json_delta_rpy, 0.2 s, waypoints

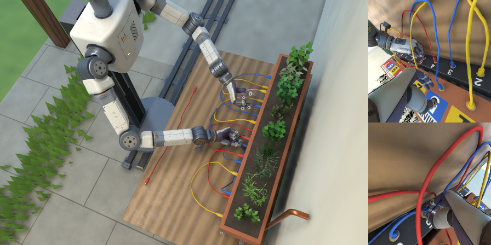R 705 -206 45, 97 -16 -16, 5 84 -54, 0, tips 15 48 122, 24 51 124, 5 48 123, -10 41 61, -22 40 55. L 706 -18 169, 99 4 -16, 6 83 55, 27, tips 15 -26 124, 24 -68 125, 6 -68 125, -10 -40 66, -21 -39 59. Base. Camera 746 -736 1422, -23 37 -90, 94 32 -10

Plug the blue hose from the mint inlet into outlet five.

{"right": {"position": {"x": 10.8, "y": -0.5, "z": 0.0}, "rotation": {"roll": 0.1, "pitch": -0.2, "yaw": 0.0}, "thumb": {"thumb_x": 0.9, "thumb_y": -0.6, "thumb_z": 0.4}, "index": {"index_x": -1.0, "index_y": -1.4, "index_z": -0.5}, "middle": {"middle_x": 0.2, "middle_y": -0.4, "middle_z": -0.2}, "ring": {"ring_x": -0.1, "ring_y": 0.2, "ring_z": -0.7}, "little": {"little_x": 0.7, "little_y": 0.1, "little_z": 0.3}}, "left": {"position": {"x": 0.9, "y": -0.2, "z": -0.8}, "rotation": {"roll": 0.0, "pitch": 0.1, "yaw": 0.0}, "thumb": {"thumb_x": -0.2, "thumb_y": 0.4, "thumb_z": -0.2}, "index": {"index_x": 0.1, "index_y": -1.1, "index_z": -0.2}, "middle": {"middle_x": 0.0, "middle_y": -0.1, "middle_z": -0.2}, "ring": {"ring_x": 0.0, "ring_y": -0.1, "ring_z": -0.2}, "little": {"little_x": 0.2, "little_y": -0.1, "little_z": -0.5}}, "base": {"forward": 0.0, "left": 0.1, "turn_left": 0.0}}
